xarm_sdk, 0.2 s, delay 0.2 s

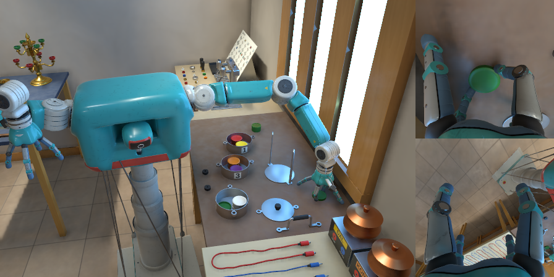R 314 -302 1162, 0 0 -100, 0 100 0, 126, tips 0 -73 123, 72 0 123, 0 72 123, -72 0 123. L 314 690 792, 0 1 -100, 61 -79 0, 51, tips 0 30 123, 91 0 113, 0 -34 123, -94 0 110. Base. Camera 1251 18 1761, -82 18 -54, 24 97 -3
right.set_servo_cartesian([313.8, -301.7, 1161.7, 179.8, -0.1, 179.9])
right.set_gripper_position(850)
right.move_thumb(0.0, -72.6, 123.2)
right.move_index(72.4, 0.0, 123.3)
right.move_middle(0.0, 72.4, 123.3)
right.move_ring(-72.4, 0.0, 123.3)
left.set_servo_cartesian([313.7, 689.9, 791.9, -179.9, -0.4, 37.4])
left.set_gripper_position(345)
left.move_thumb(0.0, 30.2, 122.8)
left.move_index(91.5, 0.0, 112.6)
left.move_middle(0.0, -34.4, 122.7)
left.move_ring(-93.8, 0.0, 110.2)
base.move(0.0, 0.0, 0.0)

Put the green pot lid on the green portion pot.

right.set_servo_cartesian([314.1, -301.5, 1161.8, 179.8, -0.1, 179.9])
left.set_servo_cartesian([315.5, 685.1, 809.2, -180.0, -0.3, 37.4])
left.set_gripper_position(239)
left.move_thumb(0.0, 16.2, 118.5)
left.move_index(83.1, 0.0, 118.3)
left.move_middle(0.0, -13.5, 116.3)
left.move_ring(-85.5, 0.0, 116.5)
base.move(0.1, 0.0, 0.0)
